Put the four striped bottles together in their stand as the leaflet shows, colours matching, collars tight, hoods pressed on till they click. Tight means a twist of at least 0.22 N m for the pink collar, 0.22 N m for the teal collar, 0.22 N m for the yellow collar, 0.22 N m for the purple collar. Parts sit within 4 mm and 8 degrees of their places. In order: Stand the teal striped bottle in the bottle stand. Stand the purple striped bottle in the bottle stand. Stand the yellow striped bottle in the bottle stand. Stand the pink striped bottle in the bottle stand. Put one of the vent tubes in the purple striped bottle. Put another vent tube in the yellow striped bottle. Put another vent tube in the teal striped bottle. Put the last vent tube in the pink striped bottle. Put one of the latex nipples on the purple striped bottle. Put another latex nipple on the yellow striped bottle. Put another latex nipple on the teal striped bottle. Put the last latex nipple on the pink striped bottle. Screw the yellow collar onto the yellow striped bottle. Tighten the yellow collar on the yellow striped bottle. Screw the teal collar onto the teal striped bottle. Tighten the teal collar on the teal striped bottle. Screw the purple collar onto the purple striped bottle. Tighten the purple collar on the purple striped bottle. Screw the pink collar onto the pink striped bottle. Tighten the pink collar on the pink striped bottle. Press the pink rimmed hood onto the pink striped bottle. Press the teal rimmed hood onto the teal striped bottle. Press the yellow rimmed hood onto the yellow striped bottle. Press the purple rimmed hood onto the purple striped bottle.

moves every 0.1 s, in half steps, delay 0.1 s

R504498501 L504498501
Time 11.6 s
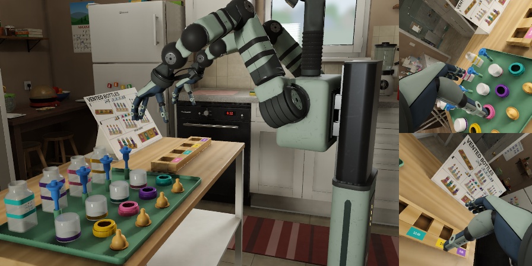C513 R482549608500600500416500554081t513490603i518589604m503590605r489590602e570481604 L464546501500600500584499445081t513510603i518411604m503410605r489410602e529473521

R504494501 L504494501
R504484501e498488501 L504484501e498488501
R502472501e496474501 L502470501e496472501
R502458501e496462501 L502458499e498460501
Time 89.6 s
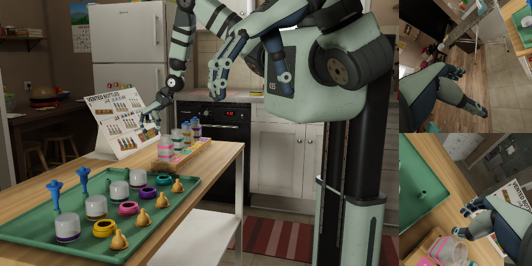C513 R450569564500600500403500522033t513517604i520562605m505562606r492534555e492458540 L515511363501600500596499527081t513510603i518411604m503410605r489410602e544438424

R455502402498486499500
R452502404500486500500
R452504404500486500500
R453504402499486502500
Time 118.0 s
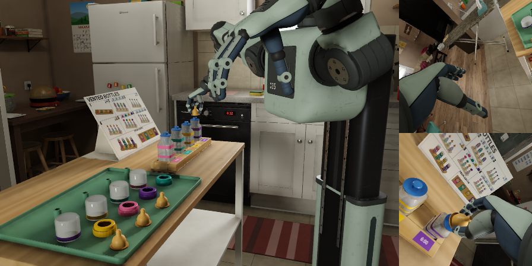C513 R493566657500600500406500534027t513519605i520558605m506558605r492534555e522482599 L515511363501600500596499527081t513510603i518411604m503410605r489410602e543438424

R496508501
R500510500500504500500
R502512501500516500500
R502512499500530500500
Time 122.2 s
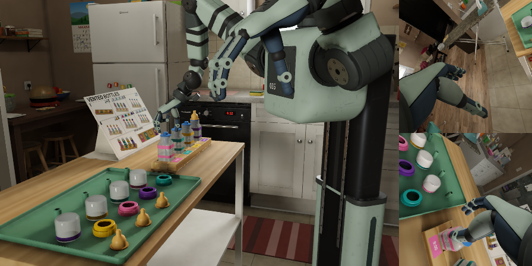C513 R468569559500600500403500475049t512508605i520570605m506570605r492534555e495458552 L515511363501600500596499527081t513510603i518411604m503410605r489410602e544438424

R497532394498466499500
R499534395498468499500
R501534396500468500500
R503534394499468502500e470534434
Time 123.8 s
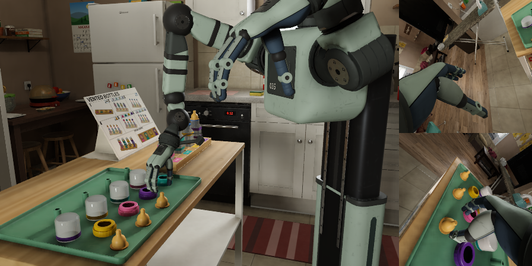C513 R471592489500600500440500420049t512508605i520570605m506570605r492534555e485477510 L515512362501600500596499527081t513510603i518411604m503410605r489410602e544438425

hold
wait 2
R501500502
R501500504
hold
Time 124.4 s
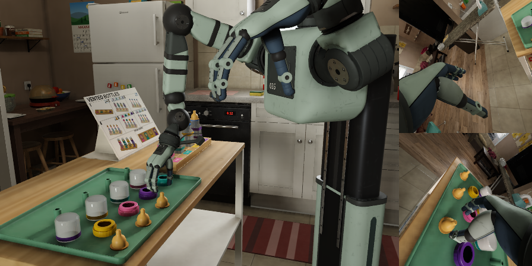C513 R471592489500600500440500420049t512508605i520570605m506570605r492534555e485477511 L515512362501600500596499527081t513510603i518411604m503410605r489410602e544438424

hold
hold
R501514502t500503500i500497500m500496500
R501530502t500507500i500493500m500493500
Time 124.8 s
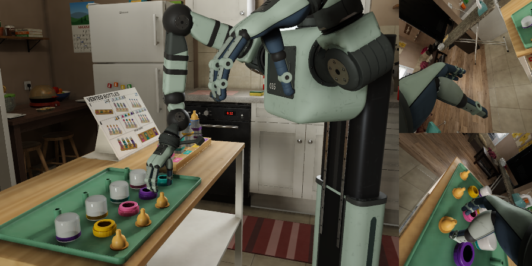C513 R471595490500600500440500420047t512509605i520569605m506568605r492534555e485478511 L515512362500600500596499527081t513510603i518411604m503410605r489410602e544438424

R501540502t500510500i500490500m500495500
R501542502t500504500i500495500m500495500
R502536501t500504500i500496500m500495500
R502528501m500498500
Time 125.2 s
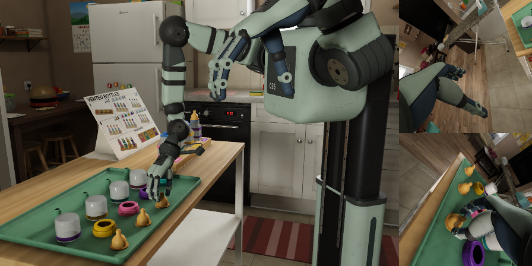C513 R471602490500600500440500420033t512516605i520562605m506562605r492534555e482487511 L515512362501600500596499527081t513510603i518411604m503410605r489410602e544438424

R502514501t501507498i500496499m499497499r500500499
Rt500502500i500499500m500499500r500499500
Rt500504500i500498500m500498500
Rt500507498i500495499m500496499r500500498
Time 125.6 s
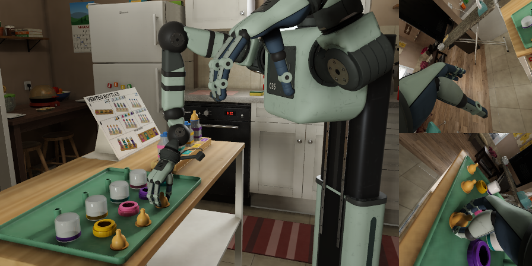C513 R471604490500600500440500420028t513519605i520560605m505560605r492534555e482489511 L515512362501600500596499527081t513510603i518411604m503410605r489410602e544438424

Rt501509498
R501496502t501505498i500497499m500498499
R501478511500502500500t500503500m500498500r500500498
R501458525500504500500t500501500m500499500r500500498
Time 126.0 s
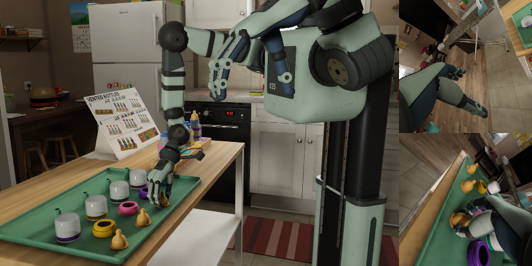C513 R470601491500600500439500421024t513521604i520558605m505558605r492534552e482487511 L515512362501600500596499527081t513510603i518411604m503410605r489410602e544438424

R501448552500510500500i500499500e504456528
R498450581500516500500t500501500
R497452599500520500500m500500501
R497454606500522500500t501500500r500500501
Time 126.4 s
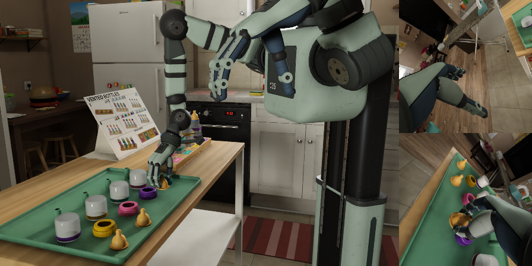C513 R470592505500600500432500427025t512520604i520558605m505558605r492534551e482478522 L515512362500600500596499527081t513510603i518411604m503410605r489410602e544438424

R496456608498524499500r500500502
R499456606500524500500
R501456607500526500500m500500499
R503454606500526500500r500500501
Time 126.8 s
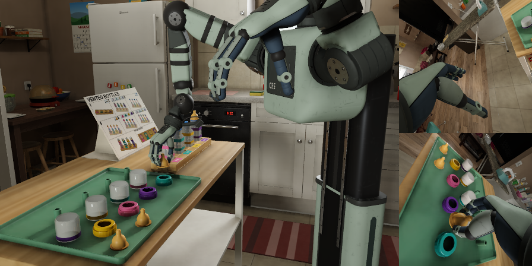C513 R468582528500600500419500441026t513520604i520558605m505558605r492534553e485470539 L515511363501600500596499527081t513510603i518411604m503410605r489410602e544438424

R504454604500526500500
R505454606500528500500e532466545
R508456605500528500500e532468539
R509456605500528500500
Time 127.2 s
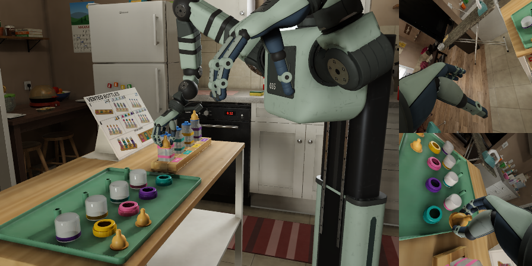C513 R469572553500600500408500460026t513520604i520559605m505558605r492534554e492462551 L515511363501600500596499527081t513510603i518411604m503410605r489410602e544438424

R511456606500528500500r500500501
R513458607501530498500
R515462607502530499500
R520468606502530501500
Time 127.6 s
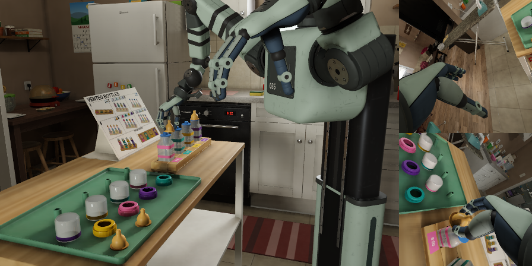C513 R471564574500600500402500479026t513520604i520559605m505558605r491534555e499456559 L515511363501600500596499527081t513510603i518411604m503410605r489410602e544438424

R521476609500530500500
R523482610500528500500
R527492611502528501500
R529500609502528501500
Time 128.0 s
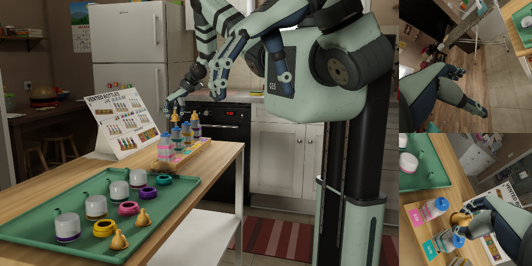C513 R476561600500600500400500503026t513520604i520559605m505558605r491534555e505457569 L515511363501600500596499527081t513510603i518411604m503410605r489410602e544438424

R529510609500526500500
R528516605500526500500
R529520597501522498500
R526518585502518499500
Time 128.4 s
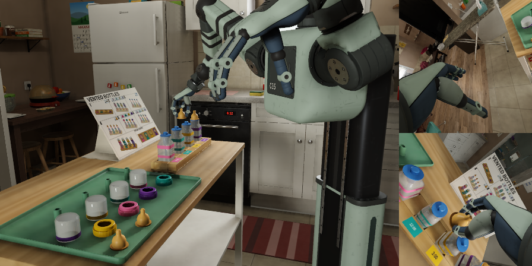C513 R481564622501600499402501520026t513520604i520559605m505558605r491534555e509464580 L515511363501600500596499527081t513510603i518411604m503410605r489410602e544438424

R521516567502514501500
R516512549502510501500
R509504526502506501500t499500500
hold
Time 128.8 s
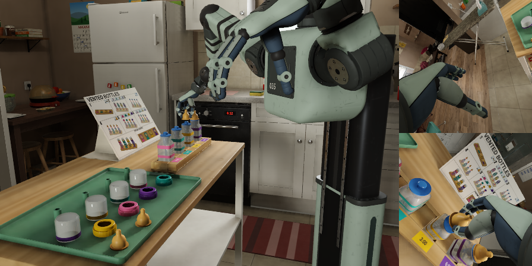C513 R483567632500600500404500527027t513519604i520558605m505558605r491534555e512468586 L515511363501600500596499527081t513510603i518411604m503410605r489410602e544438424

R502498499
Rt500501500
hold
hold
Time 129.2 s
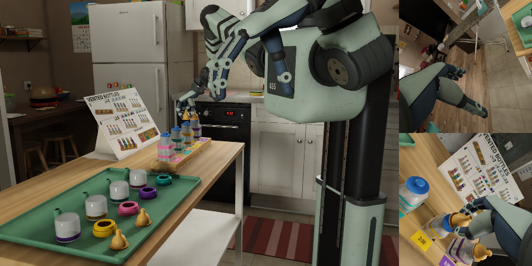C513 R483567631500600500404500527027t512519604i520558605m505558605r491534555e512468586 L515511363501600500596499527081t513510603i518411604m503410605r489410602e543438424

R503498497
hold
R503496497
hold
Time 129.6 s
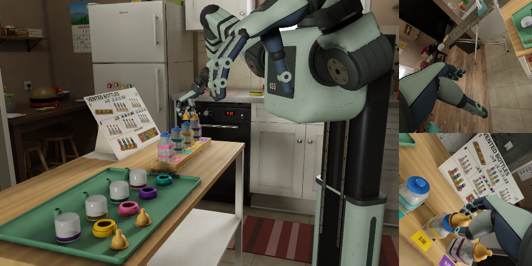C513 R483567631500600500404500527027t512519604i520558605m505558605r491534555e512468586 L515511363501600500596499527081t513510603i518411604m503410605r489410602e543438424

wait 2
R500500500
R498504499
R500508500
R502512499500502500500i499500500
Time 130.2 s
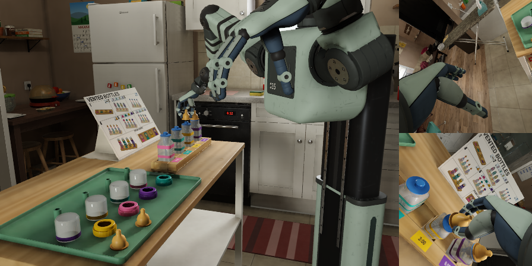C513 R483568631500600500404500527027t512519604i520558605m505558605r491534555e512469587 L515511363501600500596499527081t513510603i518411604m503410605r489410602e544438424

R502512499500516500500
R502512499500530500500
R502510499502536501500
R502510499502538501500
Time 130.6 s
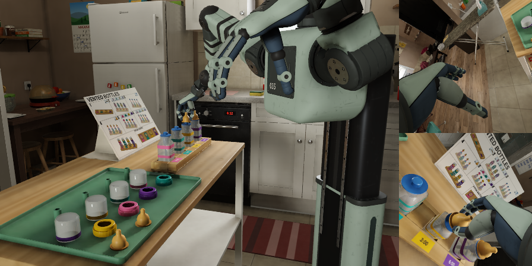C513 R483570631500600500408500540027t512519604i519559605m505559605r491534555e510468585 L515511363501600500596499527081t513510603i518411604m503410605r489410602e543438424

R502508501500538500500
R502506501500536500500
R502502501500522500500
hold
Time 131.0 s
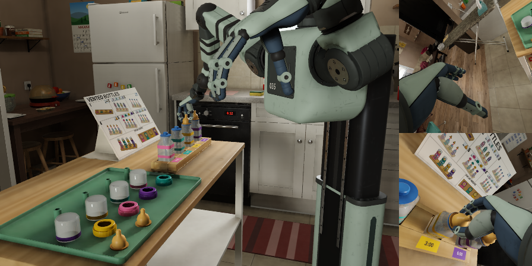C513 R483572631500600500422500562027t512519604i519559605m505559605r491534555e508467582 L515511363501600500596499527081t513510603i518411604m503410605r489410602e543438424

hold
hold
R502500499500502500500t500501500
Rt500499500i500501500
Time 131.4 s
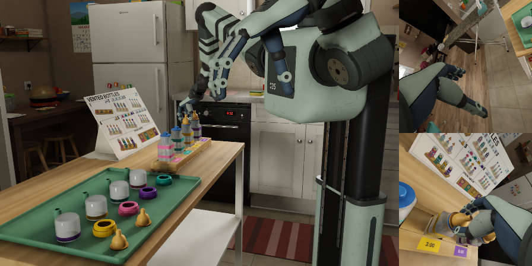C513 R483572632500600500423501564027t512519605i519559605m505558605r491534555e507467582 L515511363501600500596499527081t513510603i518411604m503410605r489410602e544438424

Rm500501500
R502498499502498501500t500499500i500502500m500502500
R502494499t500498500
R502474499500500500500t500496500i500503500m500504500
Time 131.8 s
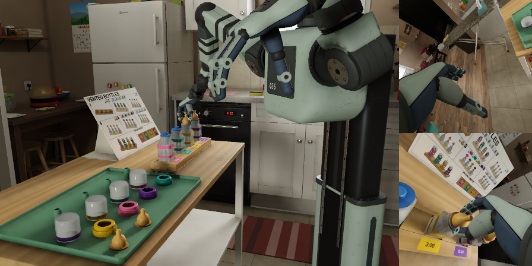C513 R483572632500600500423500563031t512517605i519561605m505560605r491534555e507467581 L515511363501600500596499527081t513510603i518411604m503410605r489410602e544438424

R501452496t500493500i500507500m500507500
R493438475500494500500t500491500i500509500m500509500
R486440450500488500500r500500501
R477466424500484500500m500504500
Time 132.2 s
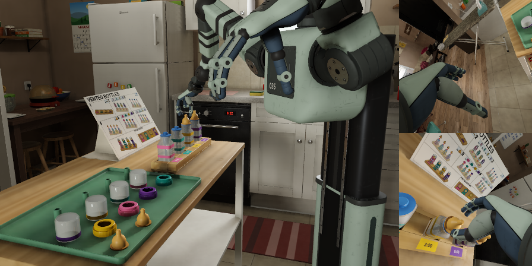C513 R481560625501600501419500559048t512509605i519570605m505569605r491534555e507459574 L515511363501600500596499527081t513510603i518411604m503410605r489410602e544438424

R469496405499478502500
R465512397499474502500
R465516395500474500500
R468516394500474500500
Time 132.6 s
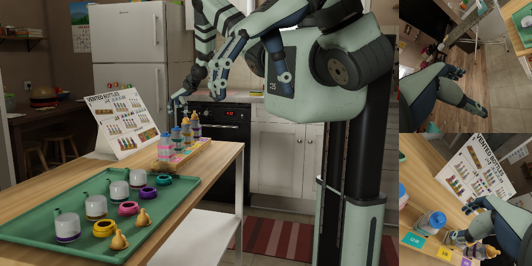C513 R474563605500600501411500546050t512508605i519570605m506570605r491534556e504455565 L515511363501600500596499527081t513510603i518411604m503410605r489410602e543438424

R470514394498472499500
R472514393498470499500
R472514393500470500500
R472514393499468502500
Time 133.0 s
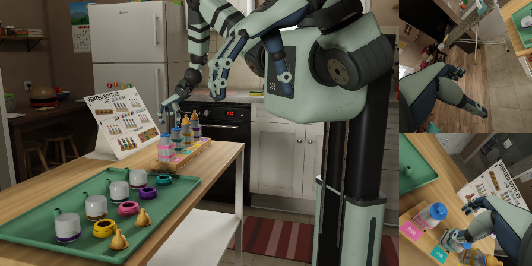C513 R468566583501600501403500525050t512508605i519570605m506570605r491534556e499455556 L515511363501600500596499527081t513510603i518411604m503410605r489410602e544438425

R475514392498468501500
R478514393498468499500
R481514392500468500500
R483514390500468500500
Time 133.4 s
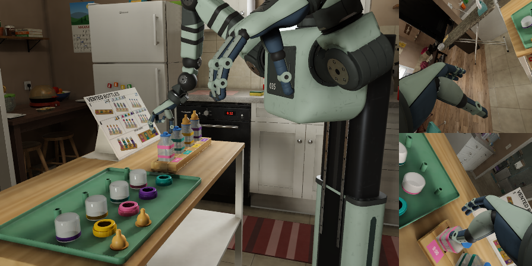C513 R463569559500600500400500502050t512508605i519570605m506570605r491534556e495456546 L515511363501600500596499527081t513510603i518411604m503410605r489410602e544438424

R485514391500468500500
R487516391499466502500
R487516391498466501500
R491516393498468499500
